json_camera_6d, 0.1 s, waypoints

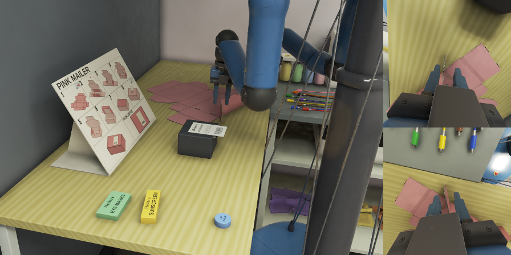R 322 -194 1648, -6 89 45, 17 45 -88, 32. L 109 -100 1432, -6 89 45, -100 -8 4, 32. Base. Camera 617, 3 -90 -43
{"right": {"position": [0.322, -0.194, 1.648], "rotation": [0.984, -0.026, 0.176, 0.169, 0.451, -0.876], "gripper": 0.032}, "left": {"position": [0.109, -0.100, 1.432], "rotation": [-0.068, 0.446, -0.892, -0.996, -0.082, 0.035], "gripper": 0.032}, "base": [0.000, 0.000, 0.000]}

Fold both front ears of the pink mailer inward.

{"right": {"position": [0.315, -0.170, 1.667], "rotation": [0.980, -0.045, 0.193, 0.193, 0.445, -0.875], "gripper": 0.032}, "left": {"position": [0.114, -0.071, 1.443], "rotation": [0.001, 0.442, -0.897, -0.999, -0.043, -0.022], "gripper": 0.032}, "base": [-0.001, 0.000, 0.000]}
